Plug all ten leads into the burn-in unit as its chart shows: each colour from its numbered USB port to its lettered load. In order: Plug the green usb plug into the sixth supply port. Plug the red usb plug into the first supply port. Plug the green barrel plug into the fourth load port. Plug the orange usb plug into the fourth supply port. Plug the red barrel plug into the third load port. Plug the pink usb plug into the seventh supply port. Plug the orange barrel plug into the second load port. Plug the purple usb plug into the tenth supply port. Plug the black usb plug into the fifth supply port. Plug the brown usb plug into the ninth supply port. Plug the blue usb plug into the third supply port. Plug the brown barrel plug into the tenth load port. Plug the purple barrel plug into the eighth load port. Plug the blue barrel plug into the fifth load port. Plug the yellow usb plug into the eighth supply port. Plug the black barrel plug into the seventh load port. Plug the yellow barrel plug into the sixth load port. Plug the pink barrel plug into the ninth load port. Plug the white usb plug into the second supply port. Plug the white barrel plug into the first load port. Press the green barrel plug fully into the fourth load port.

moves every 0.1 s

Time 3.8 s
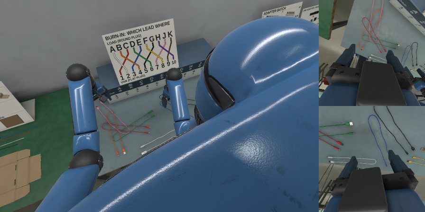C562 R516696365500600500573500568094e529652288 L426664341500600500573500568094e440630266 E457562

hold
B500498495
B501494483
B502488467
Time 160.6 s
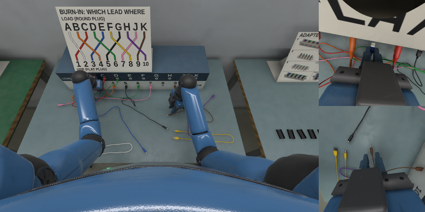C562 R517686344479597493470500595021e548648273 L410689381500593538600500501013e434644283 E500562

L500500504
L500499504
L500499505
L500500505
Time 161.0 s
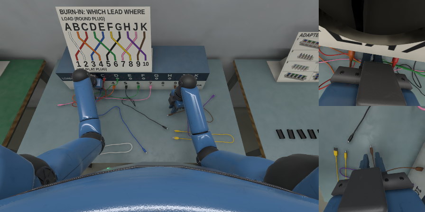C562 R517686344479597493470500595021e548648273 L410689383500593538600500501013e434643285 E500562

L500500506
L500500507
L500500507
L500500508
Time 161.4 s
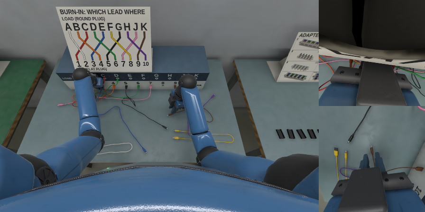C562 R517686345479597493470500595021e548648274 L410689385500593537600500501013e433642287 E500562

L499500509
L499500510
L500500507
L500500504
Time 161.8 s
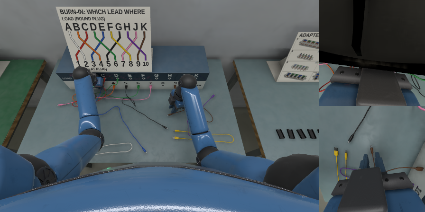C562 R517686345479597493470500595021e548648273 L410689386500593537600500500013e433642288 E500562

L500500501
L500500499
L500500497
hold
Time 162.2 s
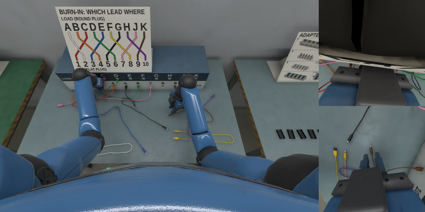C562 R517686344479597493470500595021e548648272 L409689384500592538600500501013e434642286 E500562

hold
R500510498
R499522497
R499525497500501500500
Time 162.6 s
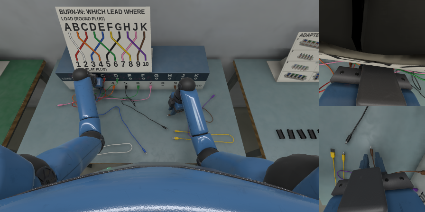C562 R517693343479597493470500595021e548649271 L410689385500592538600500501013e434642286 E500562

R500521498
R500516499
R500511499
R500507499
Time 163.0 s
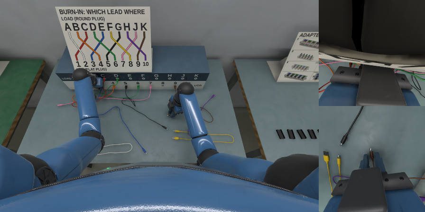C562 R517699343479597493470501595021e548649270 L410689385500592539600500501013e434642286 E500562

R500504499
R500502499
hold
R500501499500500500479 L500499497499500500515
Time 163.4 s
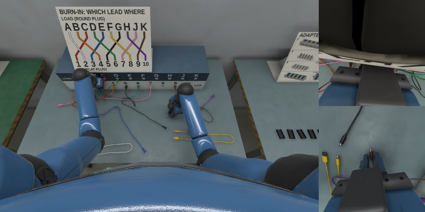C562 R517700343479598493470500596021e548649270 L410689385500592539600500501013e434642286 E500562

L500499497499500500513
hold
hold
L500500499
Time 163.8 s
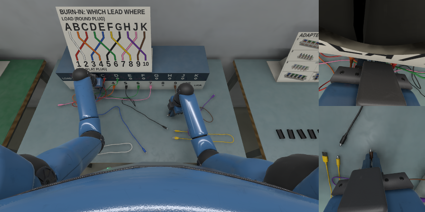C562 R517700344479598493470500596009e548649270 L410689384500592538600500501026e434643286 E500562

hold
hold
hold
R502490501 L502490493500500500495
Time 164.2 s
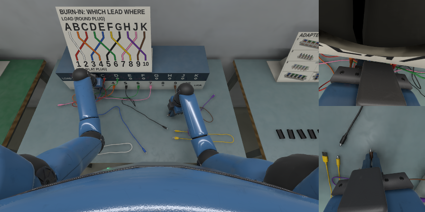C562 R517700344479598493470500596009e548649270 L410689384500593538600500501026e434643286 E500562

R505479502500502500500 L505481486500501501500
R509471505500509499500 L511477476499506502500
R514469507499517497500 L518477469498511503500
R516472508500523496500 L522482465496519505500
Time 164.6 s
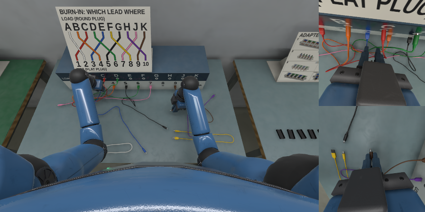C562 R521689345480598496484501599009e549649271 L414680374500593537600503492021e436646279 E500562

R516477509500527497500 L524486465495526507500
R517480511501529497500 L524490466495528507500
R517481512502529498500 L525493466495529507500
R518483513503528498500 L526495467495530506500
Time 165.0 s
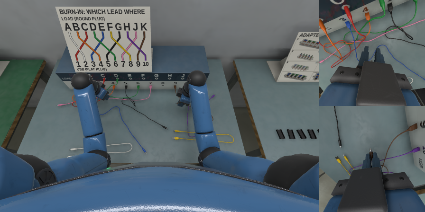C562 R529678351485599507532499595009e550648273 L426675357504596529585512448021e440649270 E500562

R519484513502528499500 L526496466496530506500
R519485514502529500500 L526497466498529506500
R520486515502529500500 L526498466499529505500
R520488516501528500500 L527499467501530505500
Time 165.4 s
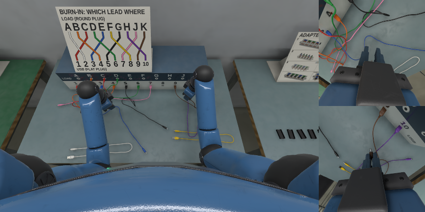C562 R538672357490598515569496572009e551648275 L438673343507597524552517417021e444651259 E500562

R520489517501529501500 L527500467502530505500
R519491519501529501500 L527501467502529505500
R519493520501529501500 L527502466502529504500
R517496521501528502500 L527503466501530503500
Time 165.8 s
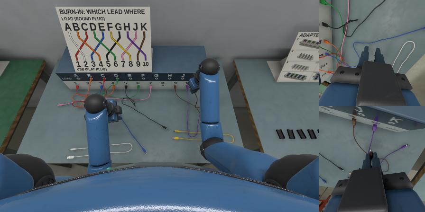C562 R546669366496598519594497535009e552645281 L450674328510597524509523403021e446652244 E500562

R516498523503528502500 L527503467500530503500
R514503525503525502500 L527504468499530502500
R511507525503519502500 L527505468499529501500
R507508522502511501500 L527506468499529501500
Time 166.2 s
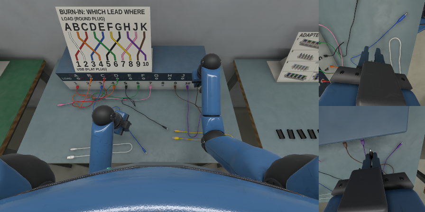C562 R551670376499597523600500504009e553643288 L460675315515597518470522407021e444650232 E500562

R503508517 L527508468499530500500
R501505509501501500500 L526509468498529499500
L526510469497527499500
R500499500 L524512472496520499500
